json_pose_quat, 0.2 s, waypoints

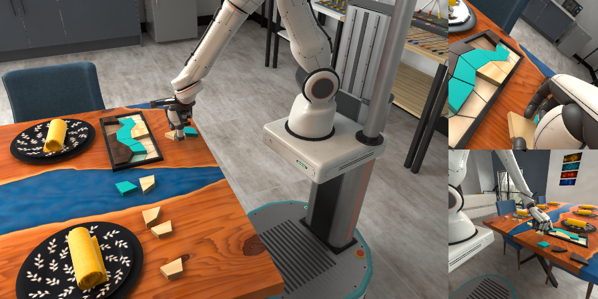R 420 -326 47, 0 1 -100, -18 -98 -1, 23, tips 24 36 155, 24 98 157, 9 63 90, -14 59 80, -31 59 73. Base. Camera 897 762 798, -44 -69 -57, -84 54 0
{"arm": {"position": [0.420, -0.326, 0.047], "rotation": [0.004, -0.996, 0.091, 0.001], "gripper": 0.023, "thumb": [0.024, 0.036, 0.155], "index": [0.024, 0.098, 0.157], "middle": [0.009, 0.063, 0.090], "ring": [-0.014, 0.059, 0.080], "little": [-0.031, 0.059, 0.073]}, "base": [0.000, 0.000, 0.000]}

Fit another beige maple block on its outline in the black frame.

{"arm": {"position": [0.465, -0.360, 0.048], "rotation": [0.003, -0.996, 0.092, 0.001], "gripper": 0.009, "thumb": [0.025, 0.045, 0.152], "index": [0.025, 0.090, 0.154], "middle": [0.009, 0.064, 0.089], "ring": [-0.015, 0.060, 0.079], "little": [-0.030, 0.059, 0.072]}}
